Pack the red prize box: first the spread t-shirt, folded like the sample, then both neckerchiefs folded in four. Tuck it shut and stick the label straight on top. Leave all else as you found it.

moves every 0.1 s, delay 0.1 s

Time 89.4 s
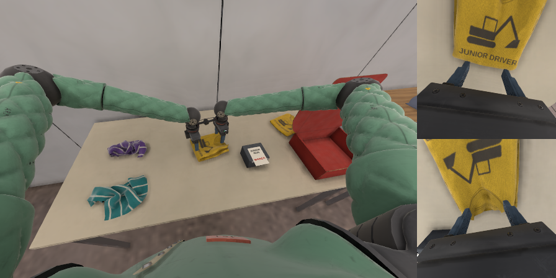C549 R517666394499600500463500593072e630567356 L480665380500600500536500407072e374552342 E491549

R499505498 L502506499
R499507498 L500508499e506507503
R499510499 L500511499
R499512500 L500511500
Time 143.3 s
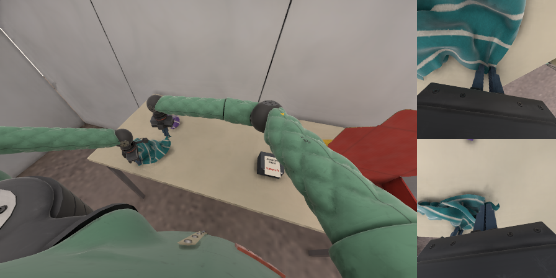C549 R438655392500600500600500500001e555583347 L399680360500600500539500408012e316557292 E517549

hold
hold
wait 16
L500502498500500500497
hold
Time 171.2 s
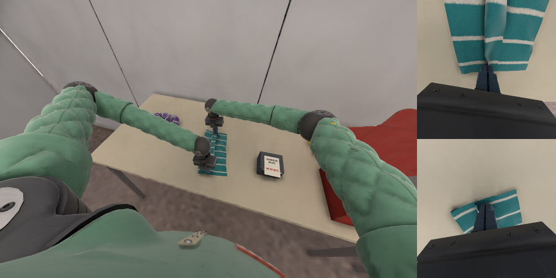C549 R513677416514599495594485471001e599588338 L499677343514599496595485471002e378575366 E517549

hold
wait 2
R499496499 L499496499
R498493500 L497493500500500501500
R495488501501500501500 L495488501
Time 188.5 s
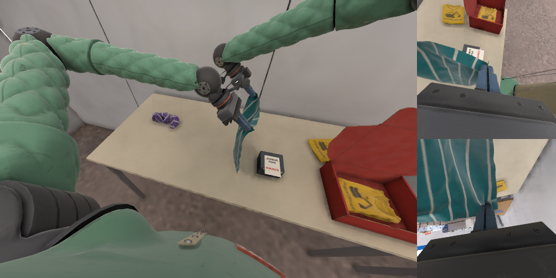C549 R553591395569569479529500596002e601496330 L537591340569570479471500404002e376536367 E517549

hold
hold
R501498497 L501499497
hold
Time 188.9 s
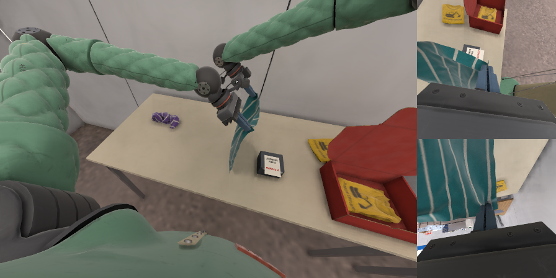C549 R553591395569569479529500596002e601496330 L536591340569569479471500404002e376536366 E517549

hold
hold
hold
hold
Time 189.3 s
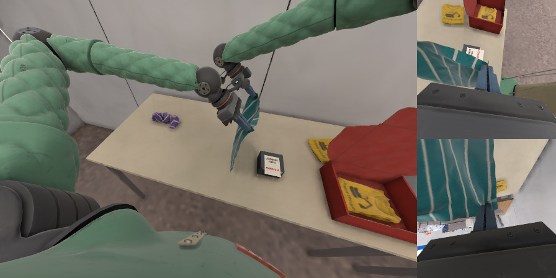C549 R553591395569569479529500596002e601496330 L537591340569570479471500404002e376536367 E517549

hold
hold
hold
hold
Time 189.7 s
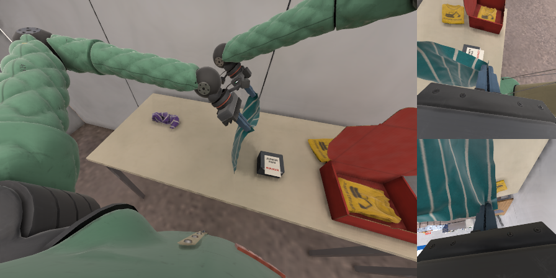C549 R553591395569569479529500596002e601496330 L537591340569569479471500404002e376536367 E517549

hold
hold
hold
hold
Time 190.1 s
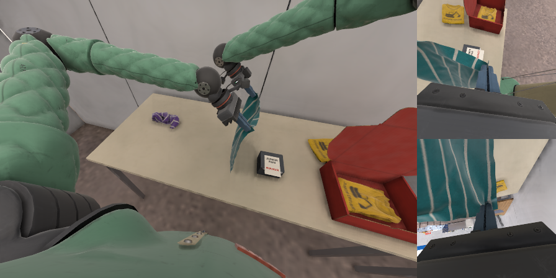C549 R553591395569569479529500596002e601496330 L537591340569569479471500404002e376536367 E517549

hold
hold
hold
hold
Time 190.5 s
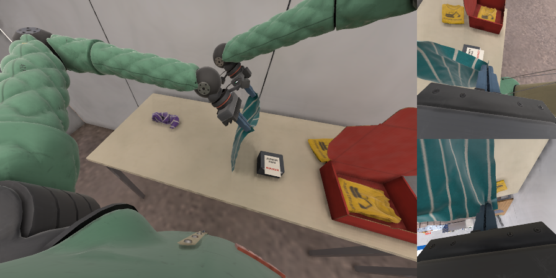C549 R553591395569569479529500596002e601496330 L537591340569569479471500404002e376536367 E517549

hold
hold
hold
hold
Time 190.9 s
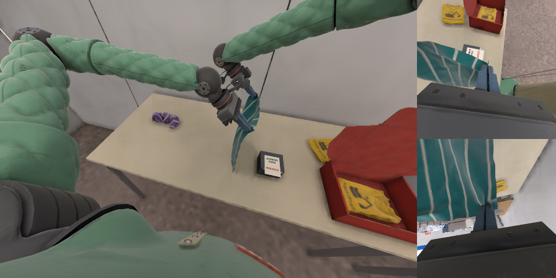C549 R553591395569569479529500596002e601496330 L537591340569569479471500404002e376536367 E517549

hold
hold
hold
hold
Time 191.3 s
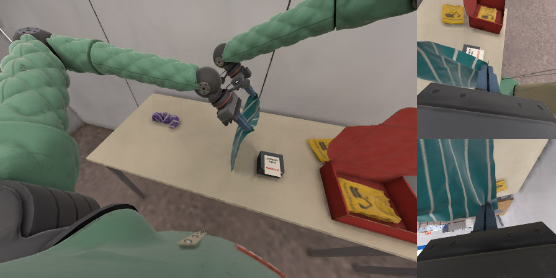C549 R553591395569569479529500596002e601496330 L537591340569569479471500404002e376536367 E517549

hold
hold
hold
hold
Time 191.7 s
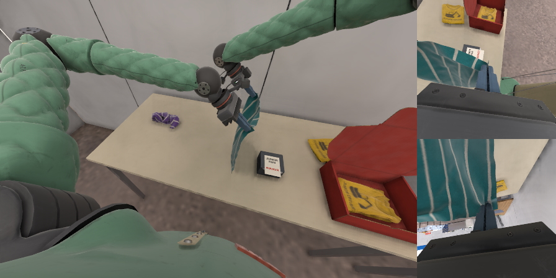C549 R553591395569569479529500596002e601496330 L537591340569569479471500404002e376536367 E517549

hold
hold
hold
hold
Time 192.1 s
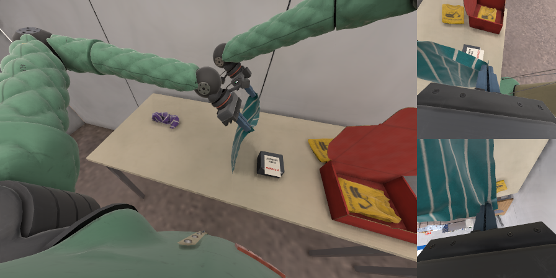C549 R553591395569569479529500596002e601496330 L537591340569569479471500404002e376536367 E517549

hold
hold
hold
R499502499 L500502498
R497506499 L498506499
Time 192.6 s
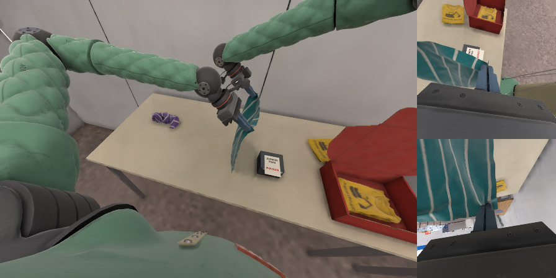C549 R553591395569569479529500596002e601496330 L537591340569569479471500404002e376536367 E517549

R495510500 L496511500
R494513501 L494514500
R492516501 L492517501
R491518501e485517512 L491518501
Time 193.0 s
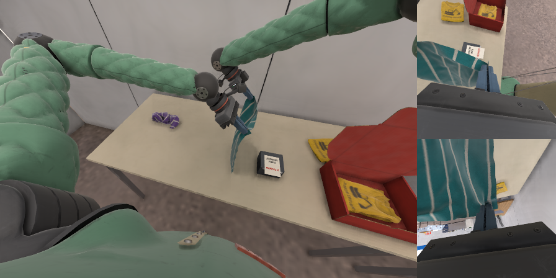C549 R551596395569569479529500596002e599499332 L535596341569569479471500404002e374539366 E517549

R489518502 L489518501500500500500
R487517503 L487517502
R486516503500500499500 L486516503
R485515503 L486515503499500499500e486512490
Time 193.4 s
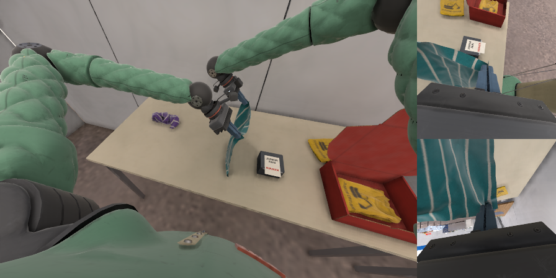C549 R546604397569569479530500596002e594504336 L529604342569569479471500404002e368545363 E517549

R485514503 L485515503
R485514503500500499500 L485515503500500499500
R485514503 L485514503
R484515504e476521511 L484514503
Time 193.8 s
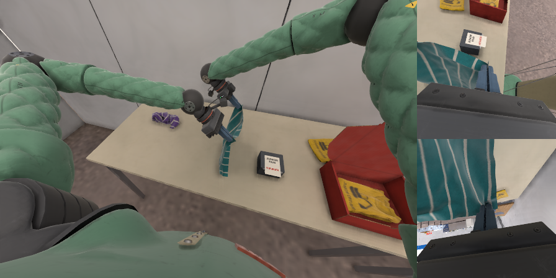C549 R539611399570568478530500595002e587511340 L523611344570568478471500404002e361549358 E517549

R484515504500499499500 L484515503500500499500
R484513504 L484515503
R484514503 L484515503
R484514503500500500500 L485514504500500500500
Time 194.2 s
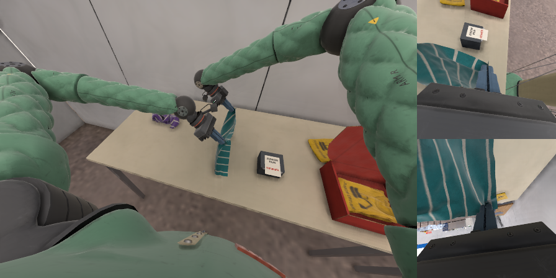C549 R533617401571567478529500596002e579517343 L516617346571567478471500404002e354554352 E517549

R485513503500500499500 L485513503500500499500e488506488
R485513504 L484513503e487506487
R483512504500500500500 L484512504
R483513503e474522506 L483513504
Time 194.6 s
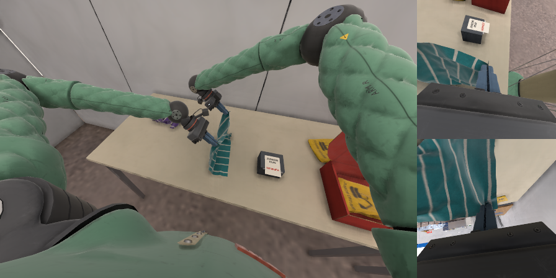C549 R525625404572566478529500596002e571524346 L508625349572566478471500404002e348557346 E517549

R483513503 L483513503
R483512504 L483513503
R483513504 L484513504
R484513504 L484513505
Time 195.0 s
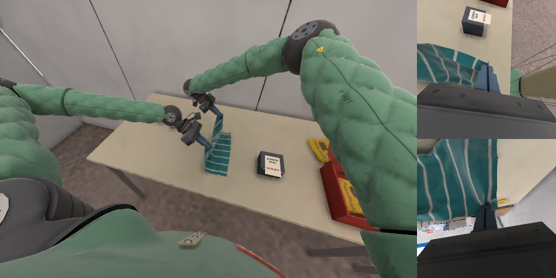C549 R517631406572566478529500596002e563530348 L500631351572566478471500404002e343559340 E517549

R483513504 L483513504
R482513504e470525502 L482513504
R482512504 L482513504
R482512504 L483512504
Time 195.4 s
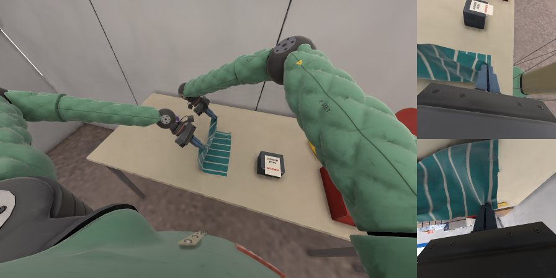C549 R509637408572566478530500596002e555538349 L493637354572566478471500404002e338561334 E517549

R483513504e476535501 L483512504
R483513504e479539500 L483513504
R484513504 L483513504
R484512504 L484512503
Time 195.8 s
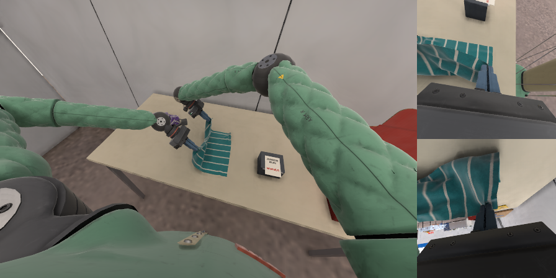C549 R502643411572566478530500596002e548549349 L486643356572566478471500404002e335563329 E517549

R484511503 L485511503
R486509502e477534496 L486510503
R490506501e485534496 L490507502
R495505501e487532496 L494504501
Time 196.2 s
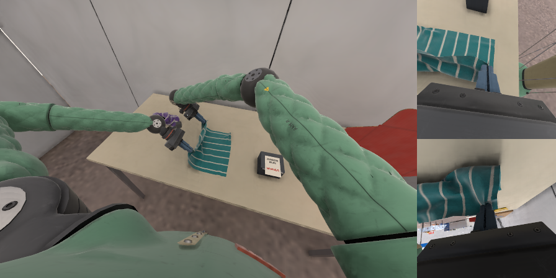C549 R494649413572566478529500596001e541557348 L478650358572566478471500404002e332564324 E517549

R499502500e487523497 L498501500
hold
hold
hold
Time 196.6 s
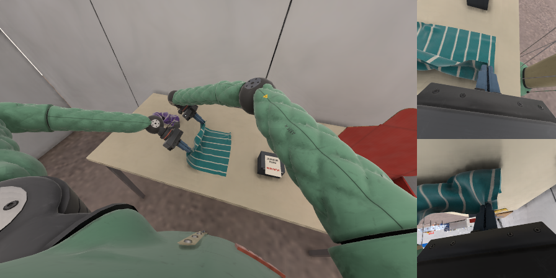C549 R493651414572566478529500596001e541563348 L476651359572566478471500404002e331564323 E517549

hold
hold
R504497498 L504497498500499501500
R507495498501499502500 L508495497500499502500e507498510
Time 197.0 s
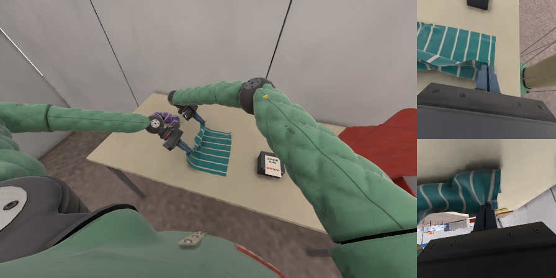C549 R493651414572566478529500596001e541563348 L476651359572566478471500404002e331564323 E517549

R510492498501499503500 L512493497501499503500
R512491497501499504500 L515492496501499504500
R514490496501499504500 L517490495501498504500
R515490496501498505500 L519489495502498505500
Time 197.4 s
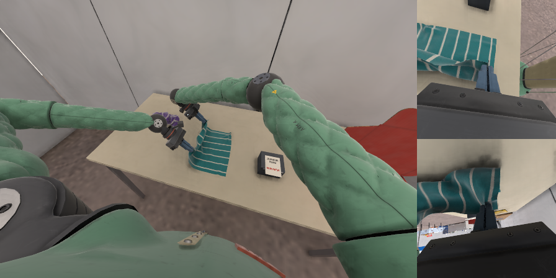C549 R496648413570569480528500596001e548559349 L480649358570569480472500404002e334562327 E517549

R516493496501498506500 L519493495502498506500
R517498495502499507500 L520499494502499507500
R519504494502499508500e525501500 L521504493502499508500
R519508493502499510500e526502500 L521507492502499509500
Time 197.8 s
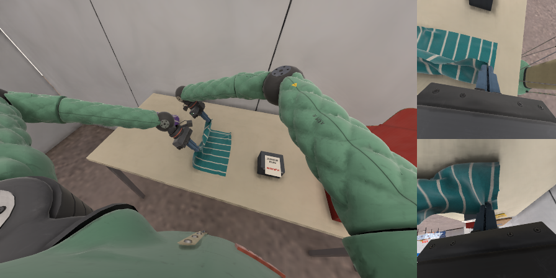C549 R503646412564575484525500597001e562555350 L488646357564575484475500403002e339561335 E517549

R518508493502499510500 L521508492503499510500e528499531
R517508493502499510500 L520509492503499510500e531500531
R517508493502499509500 L519509493502499510500
R517510493502499509500 L518510493502499509500
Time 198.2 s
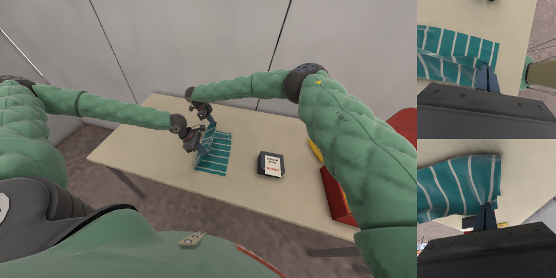C549 R509650410554583487524500597001e577553348 L496650354554583487476500403002e351561348 E517549

R516511494502499509500 L518511494502499509500
R516513495502499509500 L517514494502499509500
R516514495502500510500 L517514494502499509500
R515514495502500510500 L517514494503499509500
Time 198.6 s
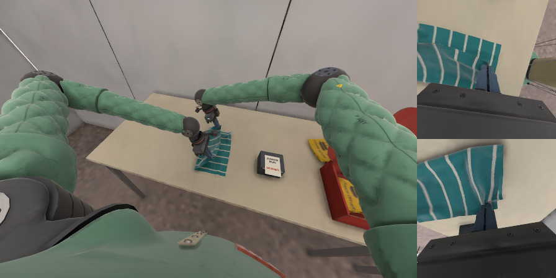C549 R517656408541591491522500598001e591556346 L504656352541591490478500402002e364562359 E517549

R515514495502499509500e522514493 L517515494503499510500
R515514495502499509500e522514492 L516515494502500510500
R515515495503500510500e525516490 L515515495502500510500
R515515495503500511500 L515515495502500511500
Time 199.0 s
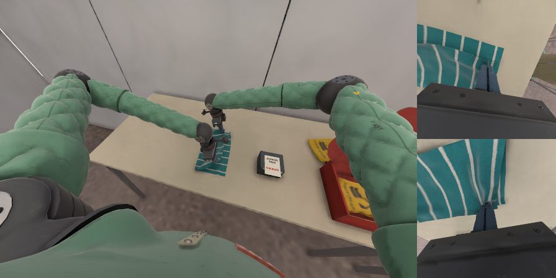C549 R522662406530595493521500598001e603560342 L510662350529595494479500402002e380565369 E517549

R515515495502500511500 L515515496503500511500
R514515495502500511500 L514515496503500511500
R512513497502500510500 L512513496502500510500
R511511497502500509500 L510511496502500509500e537504511
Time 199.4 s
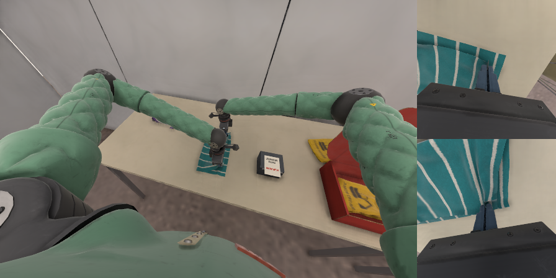C549 R528670404514599497521500598001e616567336 L516670348514599497479500402002e398568377 E517549

R507508496502500507500 L507508497502500507500e529502508
R506505497502500505500 L506505498501500505500e521501506
L503502498
R501500499500500501500
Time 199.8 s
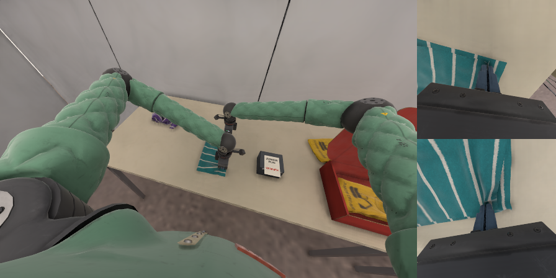C549 R532675404501600500521500598001e624571331 L520675347501600500479500402002e410569381 E517549

hold
hold
hold
hold
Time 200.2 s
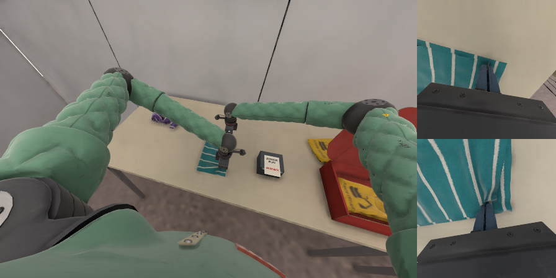C549 R532675404500600500521500598001e624572331 L520675347500600500479500402002e410569381 E517549

L501499499
R501499499 L501499500
hold
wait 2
R504500499 L502501498
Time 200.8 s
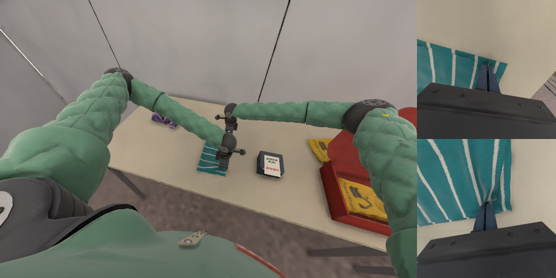C549 R532675404500600500521500598001e624572331 L520675348500600500479500402002e410569381 E517549

R507502498500501500500 L503504498500502500500
R508505497500502500500 L503506498
R505506498 L502506498
R502503499
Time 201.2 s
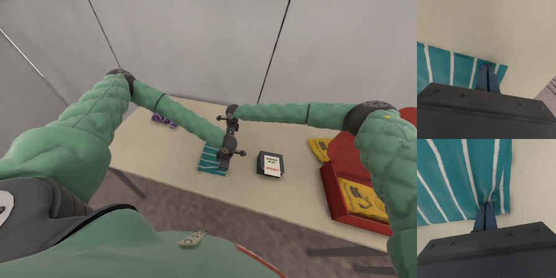C549 R535677403500600500523500597001e626573330 L521677348500600499477500403002e412570381 E517549

R501500499 L500500499
hold
hold
R502499501500500500536e494502503 L500499496501500501536
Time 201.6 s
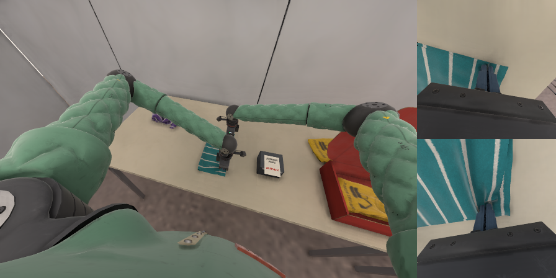C549 R535678403500600500523500597001e626574330 L521678348501600499477500403002e412571381 E517549

R502499504 L499499493
R502499505 L499499492500500500500
R501499505 L499499493
R502498505 L499499493
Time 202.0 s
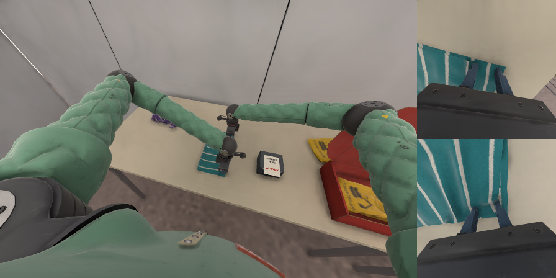C549 R535678406500600500523500597037e625573330 L521678345500600500477500403038e412571381 E517549

R502499505 L499499493
L500499495
hold
hold
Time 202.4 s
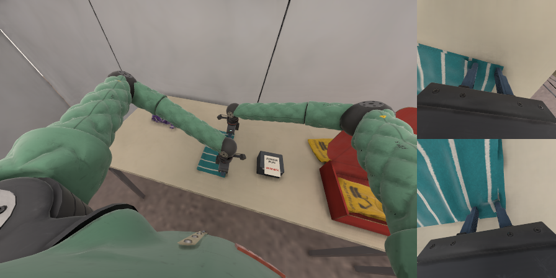C549 R536678408500600500523500597037e624573331 L520678344500600500477500403038e412572381 E517549

R501493499500500500506 L500494499500500500506
R501487499 L499488499
R500480499 L498480499
R499475498 L497476500
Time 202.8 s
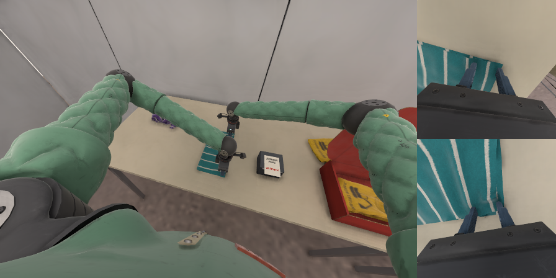C549 R536675407500600499523500597043e624572330 L520675343500600500477500403044e411570381 E517549

R500476495501500501500e502491500 L491476507500500499500e485483498
R500480491 L483479513
R499484489500500502500 L478485518500500498500
R499488488500500503500 L475488521499500498500
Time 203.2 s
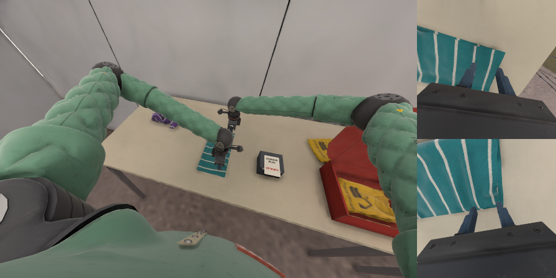C549 R536667406499600501523499597043e627567330 L516667347501600500477500403044e404563380 E517549

R499490488 L475490522499500498500
R499489488501500502500 L475490523500500498500e466489487
R500488488501500503500 L474489523500500498500
R500489487500500503500e506500496 L476490522500500498500
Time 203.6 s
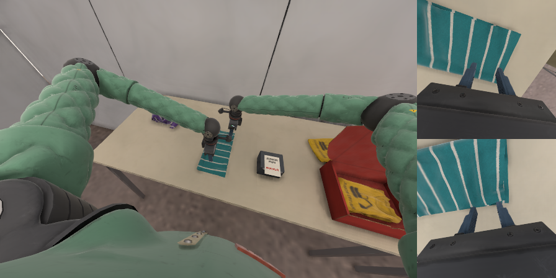C549 R535661401496600502523499597043e632564327 L503661358506600499477500403044e387558373 E517549

R497492482500500503500e504499497 L481492524499500498500
R495496476 L487496525499500498500
R493499469500500502500 L493498530500500498500
R490500466501500503500 L499500532500500498500
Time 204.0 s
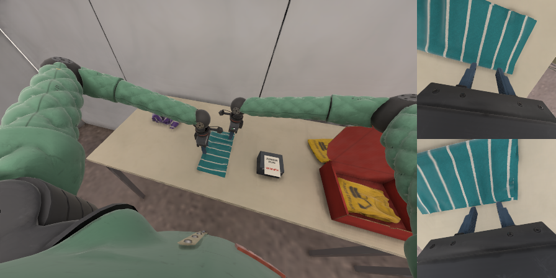C549 R533659392492600502523500597043e637564324 L496660370509600497477500403044e376555368 E517549

R491500468 L501500529
R492500471500500502500e502504498 L500500525500500499500
R494500478 L500500518
R496499485 L500500512
